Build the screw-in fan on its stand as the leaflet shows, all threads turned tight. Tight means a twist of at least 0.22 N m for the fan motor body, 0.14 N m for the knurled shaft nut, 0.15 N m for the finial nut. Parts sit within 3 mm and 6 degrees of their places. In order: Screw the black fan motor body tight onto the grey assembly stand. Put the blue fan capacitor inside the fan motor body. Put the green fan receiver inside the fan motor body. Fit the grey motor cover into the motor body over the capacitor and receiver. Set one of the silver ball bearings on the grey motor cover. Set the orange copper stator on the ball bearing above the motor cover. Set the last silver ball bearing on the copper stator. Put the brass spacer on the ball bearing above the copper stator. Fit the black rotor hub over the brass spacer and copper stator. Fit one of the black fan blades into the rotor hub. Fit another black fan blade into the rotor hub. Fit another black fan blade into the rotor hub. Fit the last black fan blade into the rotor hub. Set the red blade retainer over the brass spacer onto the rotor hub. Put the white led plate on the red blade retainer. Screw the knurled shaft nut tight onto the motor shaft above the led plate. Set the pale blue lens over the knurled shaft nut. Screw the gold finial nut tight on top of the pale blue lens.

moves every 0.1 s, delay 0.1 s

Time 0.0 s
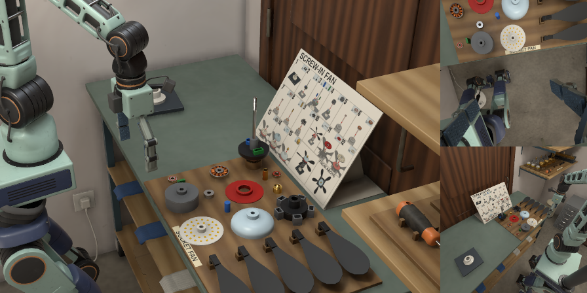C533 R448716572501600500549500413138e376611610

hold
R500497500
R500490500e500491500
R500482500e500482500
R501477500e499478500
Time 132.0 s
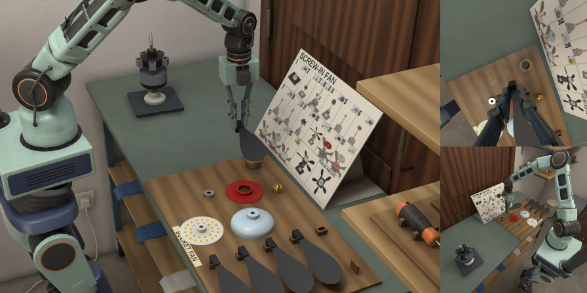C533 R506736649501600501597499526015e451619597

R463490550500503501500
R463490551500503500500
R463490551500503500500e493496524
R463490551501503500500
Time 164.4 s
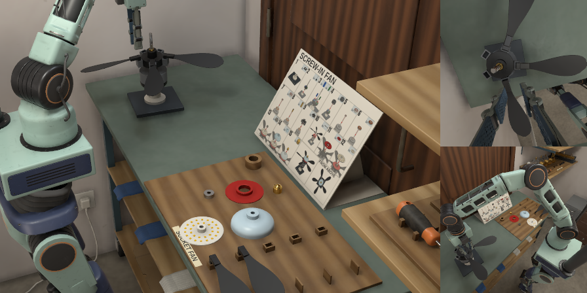C533 R430720738500600501536501407031e424619655

R527508441500514501500
R527510440500514501500e499481463
R526510442499514500500e498485467
R526510442499514500500
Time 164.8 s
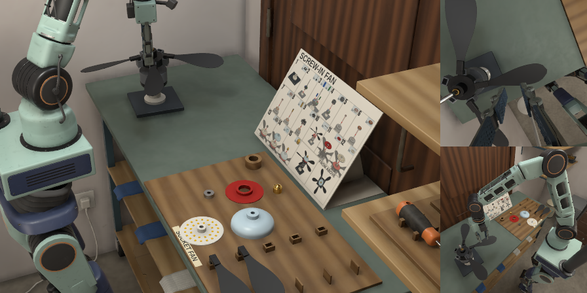C533 R442722713499600502516502401031e423608637

R526510442499514500500
R527510441499514500500
R527510441499514500500
R526509443499514500500
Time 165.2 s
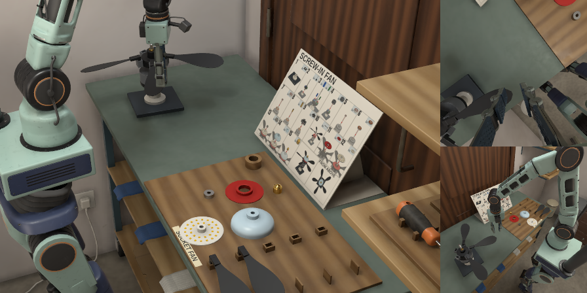C533 R454727686500600502494502400031e419603624

R526510442499514500500
R527510441499514500500
R527510441499514500500
R526509442499514500500
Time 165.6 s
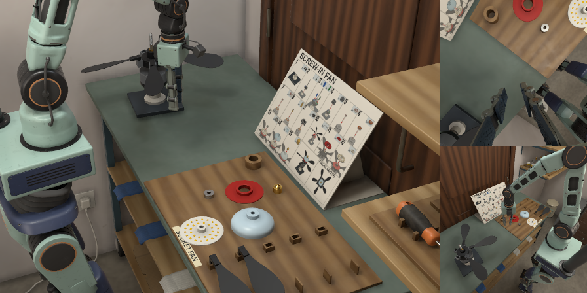C533 R466731660500600502473501404031e418601616

R526509442499514500500
R526509443499513500500
R527510442499514499500
R527510443499514499500e516505482
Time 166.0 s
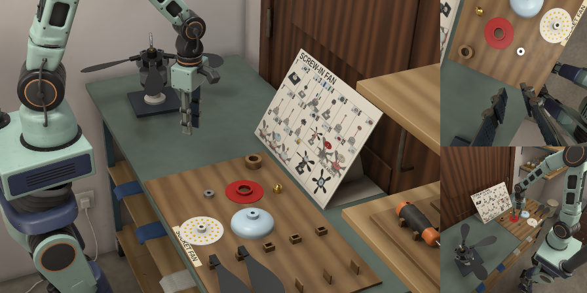C533 R477735634499600501453501412031e421601610

R526509443499514500500
R527510442499513500500
R527510443499513499500
R527509443499514499500
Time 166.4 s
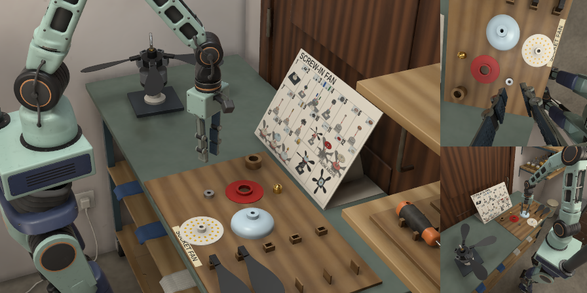C533 R489740608500600501435501424031e430605602

R527509442499514499500
R527510441499514499500
R527510442500514499500
R527510442500514500500
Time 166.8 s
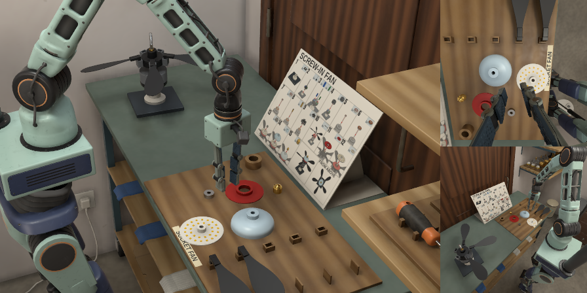C533 R501744582500600501421501439031e440611593

R526513445499513500500
R520524458499510499500e522525477
R512535474499506499500
R506533488499503499500
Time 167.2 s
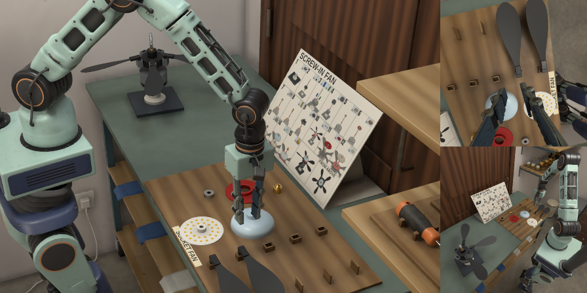C533 R511751559500600501410500456031e450622582

R502524498
R500512501
hold
hold
